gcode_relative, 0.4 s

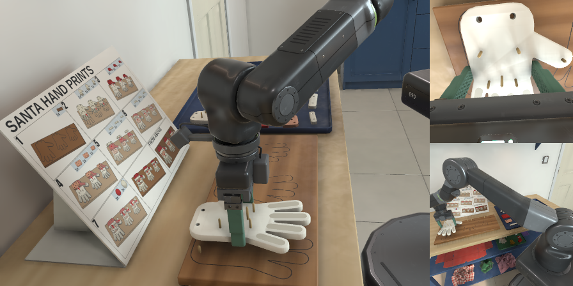R 716 289 65, 0 0 -100, -41 -91 0, 88. Base. Camera 837 841 497, -14 -88 -46, -97 21 -10

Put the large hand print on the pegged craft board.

G91 G1 X3.5 Y15.2 Z-7.1 A0.0 B0.0 C0.0 S83.6
